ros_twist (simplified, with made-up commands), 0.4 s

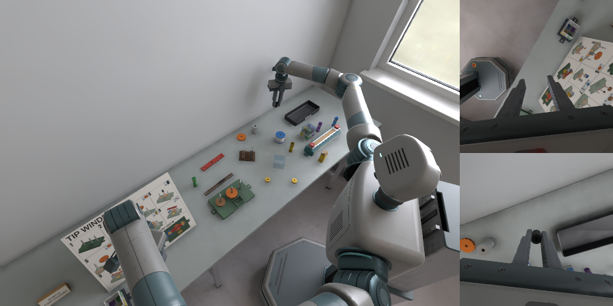R 505 -729 121, 1 0 -100, -85 -53 -1, 21. L 640 336 312, -1 0 -100, 99 16 -1, 50. Base. Camera 337 460 1077, 24 -59 -77, -93 -36 -1

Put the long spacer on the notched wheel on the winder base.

right_twist: {linear: {x: 0.019, y: 0.221, z: 0.036}, angular: {x: 0.00, y: 0.01, z: -0.09}}
right_gripper: {position: 0.015}
left_twist: {linear: {x: 0.000, y: 0.000, z: 0.000}, angular: {x: 0.00, y: 0.00, z: 0.00}}
left_gripper: {position: 0.050}
cmd_vel: {linear: {x: 0.000, y: 0.000}, angular: {z: 0.000}}
